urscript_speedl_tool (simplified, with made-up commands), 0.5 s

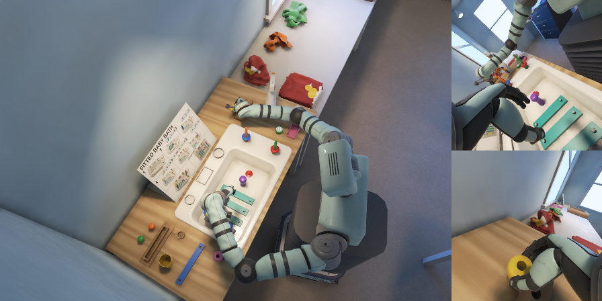R -61 1469 1058, -44 88 18, 37 -1 93, 37, tips 13 11 105, 17 61 105, 3 59 106. L -90 1369 473, 1 100 0, -49 0 -87, 49, tips 13 -8 104, 18 -70 105, 4 -70 105. Base. Camera 1597, -7 88 47, 100 8 0

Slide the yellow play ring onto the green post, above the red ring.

right: speedl(in_tool([-0.059, -0.065, -0.075, 0.32, 0.01, -0.62]), a=5)
right: rq_move(185)
right: set_thumb([0.000, 0.000, 0.000])
right: set_index([0.000, 0.000, 0.000])
right: set_middle([0.000, 0.000, 0.000])
left: speedl(in_tool([0.000, 0.000, 0.000, 0.00, 0.00, 0.00]), a=5)
left: rq_move(99)
left: set_thumb([0.000, 0.000, 0.000])
left: set_index([0.000, 0.000, 0.000])
left: set_middle([0.000, 0.000, 0.000])
set_base([0.000, 0.000, 0.000])
